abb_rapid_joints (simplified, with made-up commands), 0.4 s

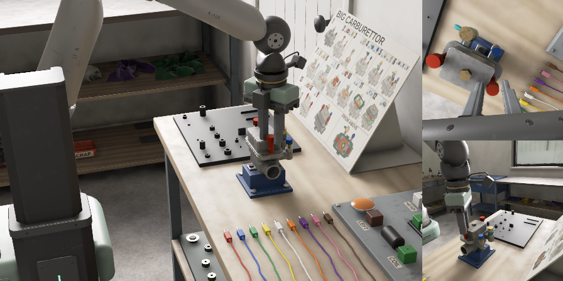R joints 94 17 -2 103 1 60 -40, -7 -476 993, 0 0 -100, -83 -55 0, 27. Torso joints 463. Camera -1285 -23 1649, 87 -22 -44, -26 -96 -3
MoveAbsJ [94.3,17.2,-1.8,103.1,0.9,59.7,-40.1], v10, fine, tool0;
g_MoveTo 26.6;
Set_torso [462.6];

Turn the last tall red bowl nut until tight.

MoveAbsJ [100.1,17.3,5.1,103.0,-1.6,59.9,-89.6], v80, fine, tool0;
